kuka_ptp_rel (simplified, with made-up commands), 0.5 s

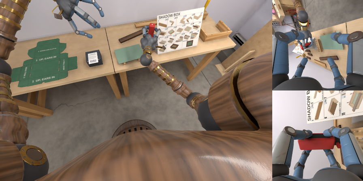R joints 69 32 -96 117 -47 -68 -65, 780 -322 213, 90 -43 -2, 31 66 -69, 54, tips 0 -36 177, 38 0 177, -1 37 177, -39 2 177. L joints 35 78 -64 81 114 -93 -16, 725 57 366, -24 -66 -71, -49 71 -50, 114, tips 0 66 179, 67 0 179, 0 -67 179, -66 0 178. Torso joints 321. Base. Camera 96 -16 743, 40 -11 -91, -26 -97 0

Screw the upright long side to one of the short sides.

R: PTP_REL {A1 0.97, A2 -0.22, A3 -0.91, A4 -0.64, A5 -0.61, A6 0.79, A7 0.86}
R: GRIP(38.5)
R: SET_index({index_x 0.1, index_y 1.0, index_z -1.0})
L: GRIP(113.7)
